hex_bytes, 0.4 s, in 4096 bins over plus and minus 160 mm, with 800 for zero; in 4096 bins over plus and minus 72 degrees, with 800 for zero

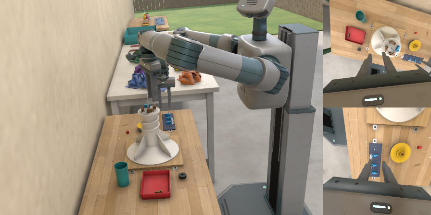R -37 745 1696, 0 100 0, -100 0 6, 39. L -80 536 1328, 0 100 0, -42 0 91, 39. Base. Camera 869, -3 41 91, 100 8 0

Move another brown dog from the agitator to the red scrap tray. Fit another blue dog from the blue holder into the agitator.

62178EA9D80280A824B28701ACC8308078029BFB24800800800
